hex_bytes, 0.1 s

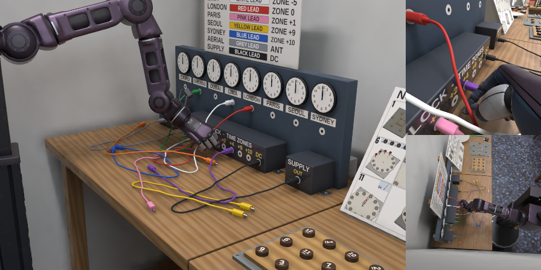R 36 458 1323, 47 79 39, 64 0 -77, 0, tips 13 35 105, 14 45 106, 5 37 62, -9 34 55, -18 33 50. Base. Camera 492, 0 31 95, 100 0 0

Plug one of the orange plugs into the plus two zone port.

7E48047EB800800800FFB7FF8188047FF7F2804800800800800800800800800800800800800
